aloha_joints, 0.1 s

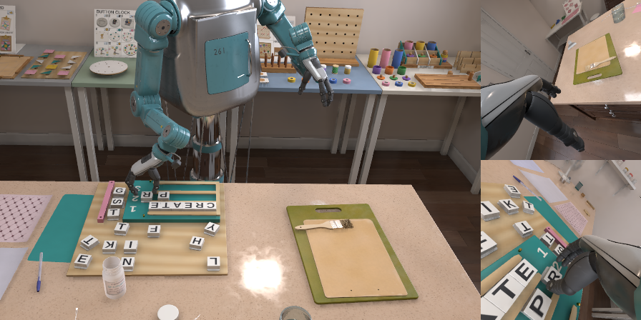R joints -13 4 15 111 -29 -111 103, 205 -425 65, 0 0 -100, -58 -81 0, 44, tips 15 18 125, 22 76 125, 4 77 126. L joints 24 31 -31 141 20 -111 46, 368 180 289, 0 0 -100, -100 0 0, 96, tips 15 12 123, 21 -106 124, 4 -106 125. Torso joints 552. Base. Camera 1261 -1027 960, -60 59 -54, 67 74 5
[0.423, 0.540, -0.533, 2.454, 0.341, -1.935, 0.806, 1.00, 0.015, 0.012, 0.123, 0.021, -0.106, 0.124, 0.004, -0.106, 0.125, -0.223, 0.064, 0.259, 1.943, -0.512, -1.934, 1.802, 0.45, 0.015, 0.018, 0.125, 0.022, 0.076, 0.125, 0.004, 0.077, 0.126, 0.552, 0.000, 0.000, 0.000]

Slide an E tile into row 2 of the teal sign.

[0.425, 0.538, -0.535, 2.454, 0.339, -1.937, 0.806, 1.00, 0.015, 0.012, 0.123, 0.021, -0.106, 0.124, 0.004, -0.106, 0.125, -0.231, 0.169, 0.286, 1.921, -0.421, -1.829, 1.661, 0.46, 0.015, 0.018, 0.125, 0.022, 0.076, 0.125, 0.004, 0.077, 0.125, 0.552, 0.000, 0.000, 0.000]
